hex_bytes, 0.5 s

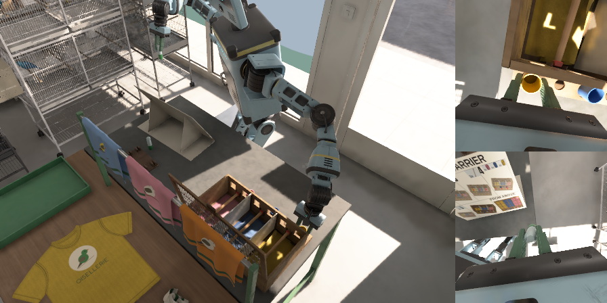R -369 878 1637, -16 96 -21, -79 0 62, 21. L 310 1182 698, -16 98 -15, -73 -2 68, 37. Base. Camera 1242, 0 72 70, 100 0 0

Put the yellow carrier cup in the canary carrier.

800800800800800800D917E57FB870800800800B1A800800800
